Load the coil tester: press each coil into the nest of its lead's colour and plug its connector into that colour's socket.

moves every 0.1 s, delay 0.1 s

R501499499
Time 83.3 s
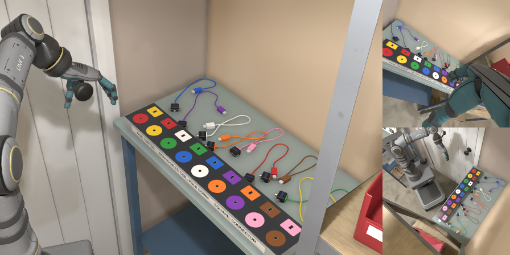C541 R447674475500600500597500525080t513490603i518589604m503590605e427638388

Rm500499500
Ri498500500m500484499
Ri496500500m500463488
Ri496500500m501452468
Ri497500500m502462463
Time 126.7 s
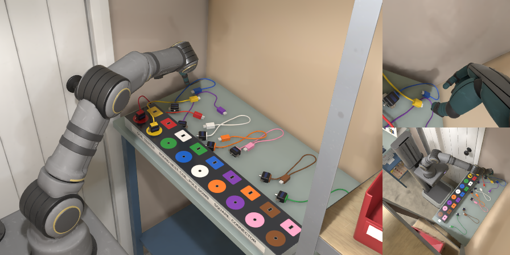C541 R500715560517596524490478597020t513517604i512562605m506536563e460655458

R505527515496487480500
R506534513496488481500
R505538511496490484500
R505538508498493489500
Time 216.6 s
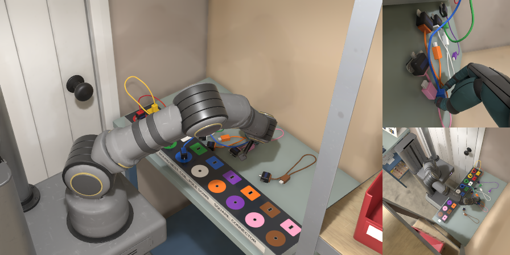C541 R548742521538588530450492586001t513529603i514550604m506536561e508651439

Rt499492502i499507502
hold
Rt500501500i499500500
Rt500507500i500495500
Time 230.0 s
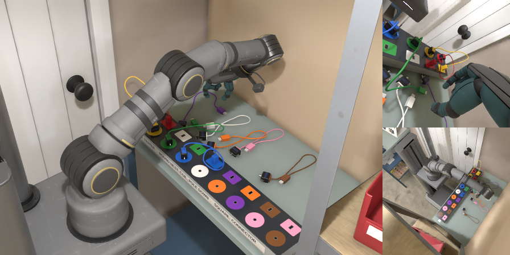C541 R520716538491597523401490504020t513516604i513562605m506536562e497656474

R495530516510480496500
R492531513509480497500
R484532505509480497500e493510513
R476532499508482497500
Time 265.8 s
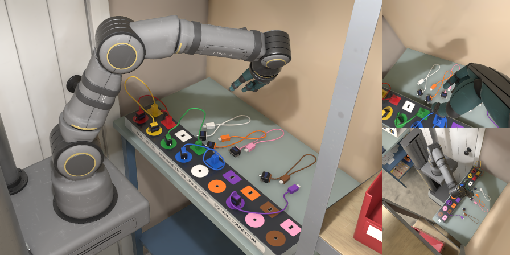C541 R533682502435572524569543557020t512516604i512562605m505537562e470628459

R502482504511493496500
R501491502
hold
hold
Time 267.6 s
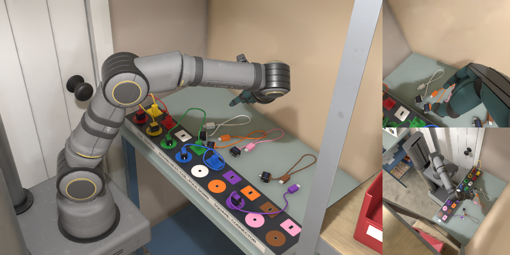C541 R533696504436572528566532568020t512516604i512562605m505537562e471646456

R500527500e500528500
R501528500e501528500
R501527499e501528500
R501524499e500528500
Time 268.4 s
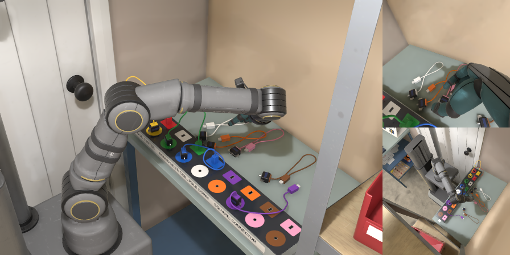C541 R533711504437572528566532568020t512516604i512562605m505537562e471663456

hold
R505497506502498500500
R509494513503496501500
R515497521506492502500
R519503525509488503500
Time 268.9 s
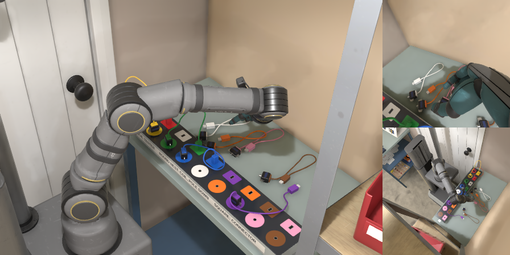C541 R535710505436572528565531569020t512516604i512562605m505537562e473665456

R519512525512486503500
R518520522513485503500
R514527518514485503500
R511531514514484503500
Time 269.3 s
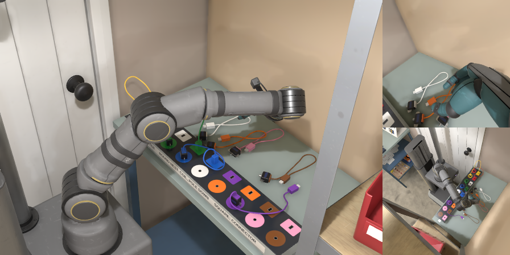C541 R540713513430566525553525581020t512516604i512562605m505537562e485674459

R507534510514484503500
R503535507514484503500
R499536503514484503500
R494535500513484504500
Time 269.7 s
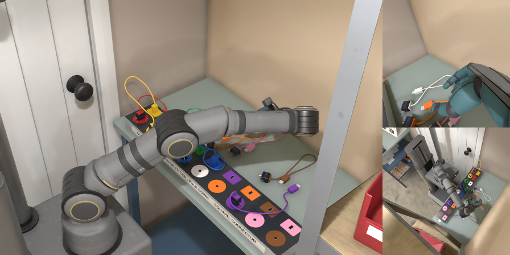C541 R543723517423560522536512593020t512516604i512562605m505537562e496687461

R486532494513485503500
R479528489512486503500
R475521486509490502500
R476514486505493502500
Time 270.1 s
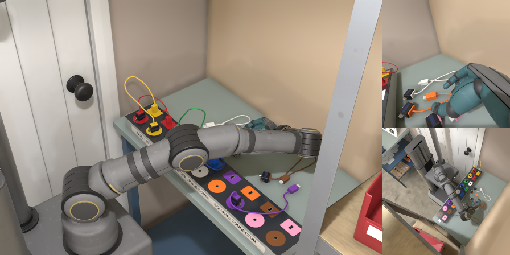C541 R539734516418554516518499598020t512516604i512562605m505537562e501695460

R483507490
hold
hold
R499500500500500500500
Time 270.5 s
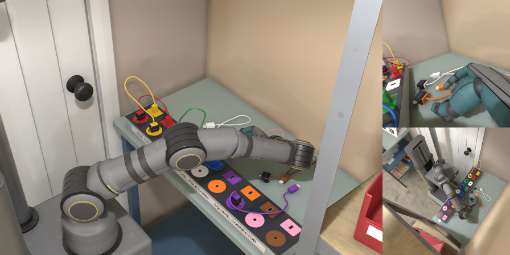C541 R533738512416552514513495599020t512516604i512562605m505537562e500692458

hold
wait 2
R493501501499501499500t500502500i500499500
R486502503498502498500t501509499i501493499m500500499
R476504505496504497500t501503500i501498500m500500501
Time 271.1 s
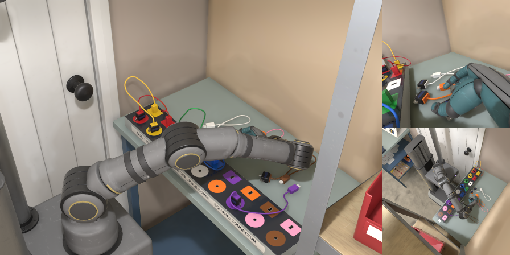C541 R532738512416552514513495599020t512517604i512562605m505537562e499691458

R471507506495506496500t500498500i500501500
R472509505495505496500
R478511504
R487510503i500501501
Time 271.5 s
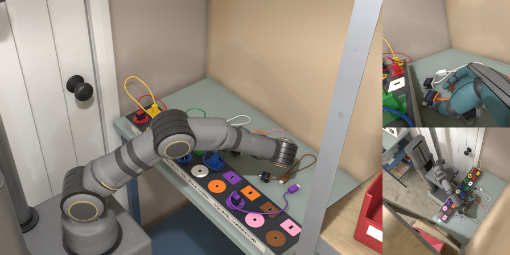C541 R524740514419556516518499598018t513518604i513561605m505536563e493681458

R494508502499501499500
R498505501
hold
hold
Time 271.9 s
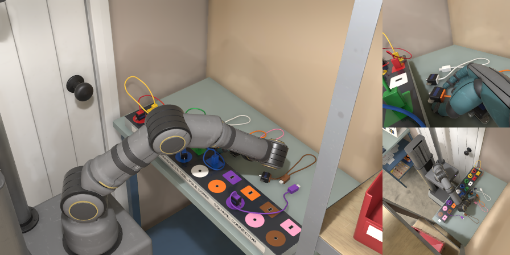C541 R520743515420558516520500598020t513517604i513562606m505537563e491679458

hold
Rt500502501i500496500
Rt500505501i500494500
Rt500505500i500494500
Rt500506500i500494500
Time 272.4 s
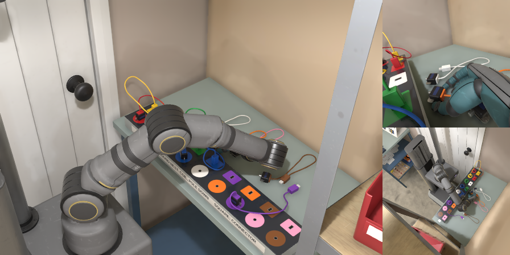C541 R520743515420558516520500598016t513519605i513558606m505537563e491679458

Rt500506500i500494500
Rt500503499i500496499
Rt501508498i501491497m500500498
Rt501513496i502486495m500500497
Rt501515495i502486495
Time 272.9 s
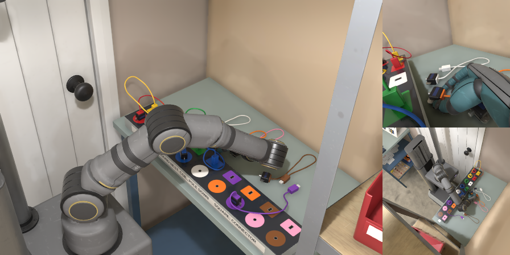C541 R520743515420558516520500598012t513521605i513555606m505537562e491679458

Rt501516495i502486495m500500497
Rm500500497
hold
Rt501515496m500500497
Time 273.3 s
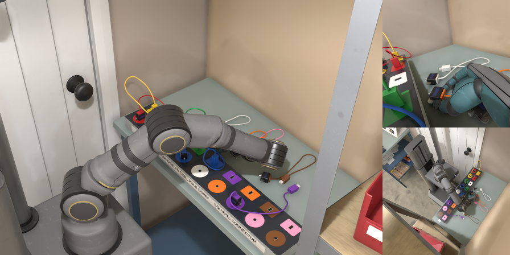C541 R520743515420558516520500598011t512522604i513555605m506537559e491679458

hold
hold
R507492504m500500498
R514482508500500499500
R519466511500499496500
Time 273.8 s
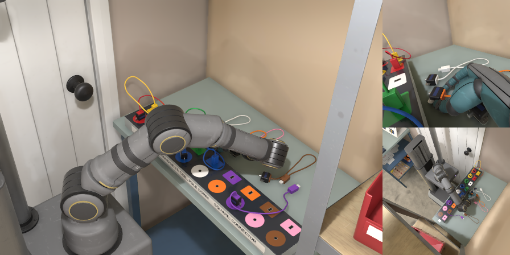C541 R521742516420558516520500598011t512522604i513554605m506537555e491679458

R519453510500498491500m500501498
R512445507501498486500
R504444503501497482500
R496446499500497480500
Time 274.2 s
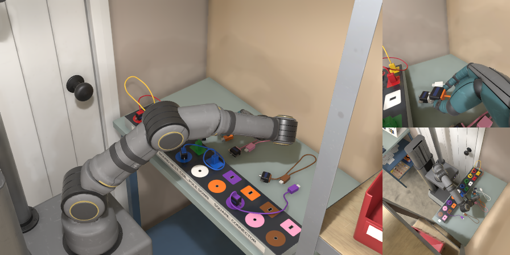C541 R527728519427566514518498598011t512522604i513554605m506538553e490678459

R493448496500496479500
R491450495500496478500
R491451494500496478500
R492451492500496478500
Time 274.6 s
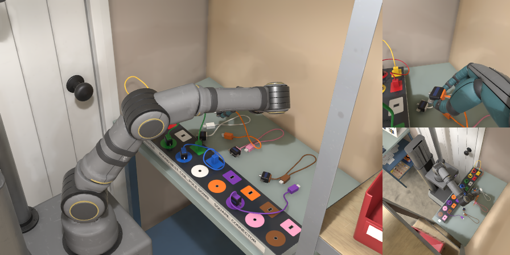C541 R526711517445582512512494599011t512522604i513554605m506538553e480669458

R494452491500496478500
R496453487500496478500
R498456483500497478500
R499463475500497478500
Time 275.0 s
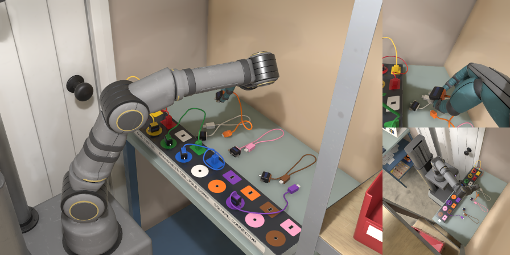C541 R524696514467594510506492599011t512522604i513554605m506538553e469663456

R500472467500496478500
R500485460499496479500
R499497456499496478500
R497508456499496478500
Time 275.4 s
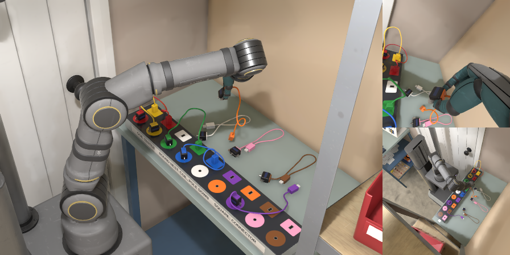C541 R525687503491599509500491600011t512522604i513554605m506538553e460659454

R496516456500496478500
R494522459500496478500
R493527461499497478500
R492531463499497478500
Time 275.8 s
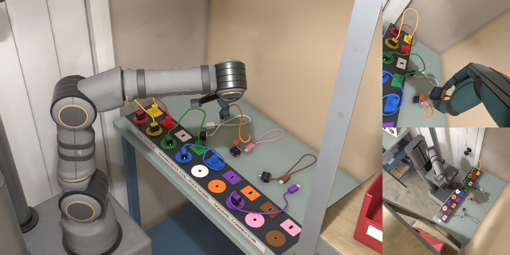C541 R524693489517598510493491599011t512522604i513554605m506538553e446657451

R491534466499496478500
R491537468499496479500
R490540471499496479500
R491547475499497481500
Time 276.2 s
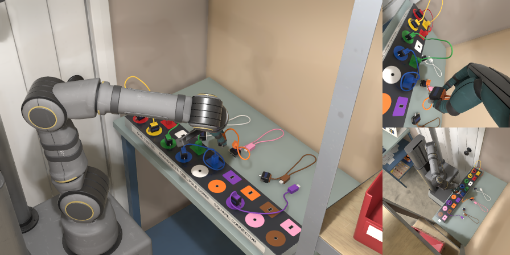C541 R522704477540591510488494599011t512522604i513554605m506538553e433658451

R492553480499498484500
R495551487499498490500
R497544492
R499528497
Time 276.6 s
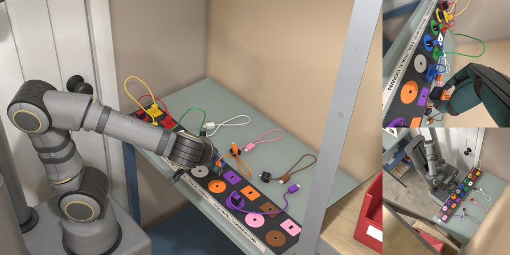C541 R520720471555583511484497599011t512522604i513554605m506538553e426659450

hold
hold
R500501500500500500500
hold
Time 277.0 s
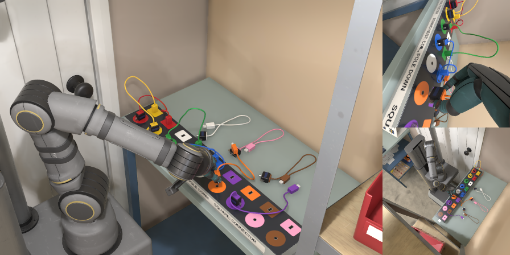C541 R519725471555582511484498599011t512522604i513554605m506538553e428659450

hold
hold
hold
hold
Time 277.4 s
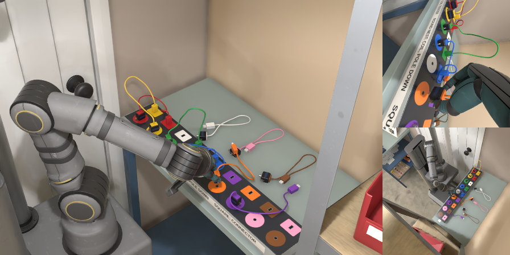C541 R519725471556582511484498599011t512522604i513554605m506538553e428659450

R502500501
hold
hold
hold
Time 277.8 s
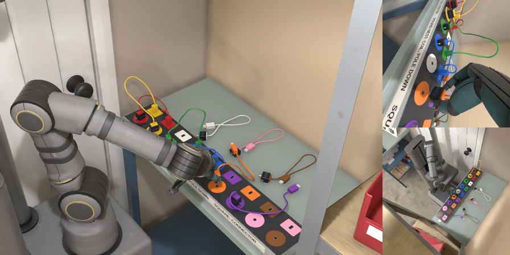C541 R520725471555582511484498599011t512522604i513554605m506538553e428659450

hold
hold
hold
hold
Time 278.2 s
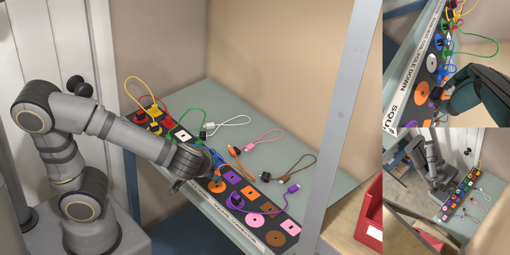C541 R520725471555582511484498599011t512522604i513554605m506538553e428659450

hold
hold
hold
hold
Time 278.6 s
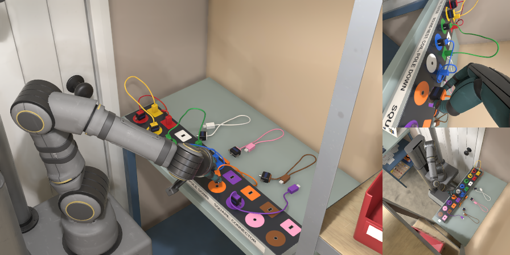C541 R520725471556582511484498599011t512522604i513554605m506538553e428659450

R502503500
R502506499501499500500
R502508499
R501508500
R501507500
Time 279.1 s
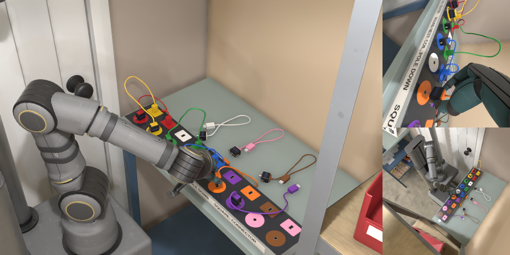C541 R520727470556582512483497599011t512522604i513554605m506538553e429658450

R501506500
R501506500
R501506500500500501500
R501504500499500506500
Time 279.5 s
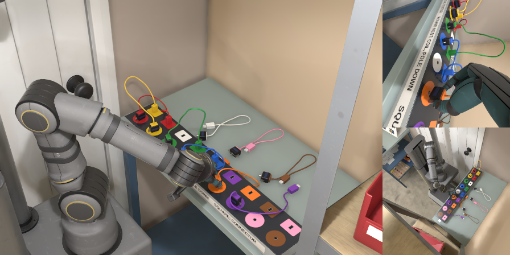C541 R520729471555582512483497598011t512522604i513554605m506538553e431658449

R502502500498500511500
R502501500498500514500
R503500501497500516500
R503500501497500516500
